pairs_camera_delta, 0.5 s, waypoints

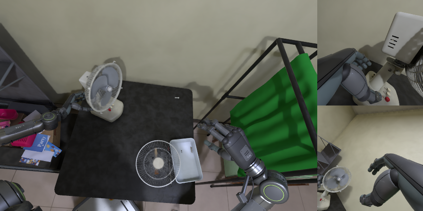R 170 104 608, -59 -27 76, -31 -79 -52, 75, tips 18 9 148, 28 102 149, 8 102 149, -12 47 79, -26 46 71. L -427 -25 1042, 74 1 67, 33 86 -38, 90, tips 18 -2 148, 25 -109 149, 5 -109 149, -15 -110 145, -32 -108 129. Camera 1097, 12 -45 -88

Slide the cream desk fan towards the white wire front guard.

R: position x=+0 y=+0 z=-1 grip=+1 thumb thumb_x=+0 thumb_y=+0 thumb_z=-1 index index_x=+0 index_y=+0 index_z=+0 middle middle_x=+0 middle_y=+0 middle_z=+0 ring ring_x=+0 ring_y=+0 ring_z=+0 little little_x=+1 little_y=+0 little_z=+0 | L: position x=+7 y=-9 z=+6 rotation rx=-0.5 ry=+0.7 rz=-2.2 grip=+1 thumb thumb_x=+0 thumb_y=+0 thumb_z=+0 index index_x=+0 index_y=+0 index_z=+0 middle middle_x=+0 middle_y=+0 middle_z=+0 ring ring_x=+0 ring_y=-1 ring_z=+0 little little_x=-1 little_y=-3 little_z=-1
